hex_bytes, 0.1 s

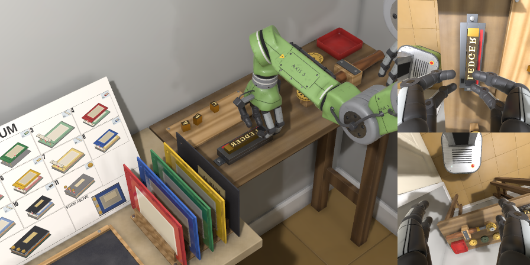R 451 970 1195, 0 100 0, -95 0 -30, 126, tips 18 -74 147, 18 74 147, -18 74 147, -18 -74 147. L 99 1156 1209, -6 100 -4, -60 0 80, 26, tips 18 21 130, 18 -21 130, -18 -21 147, -18 22 146. Base. Camera 1210, -3 69 72, 100 5 0

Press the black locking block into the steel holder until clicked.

8008008008008008000008008008008008008008008008008008008008037F6826800800800CAC800800800800800800800800800800800800800800800
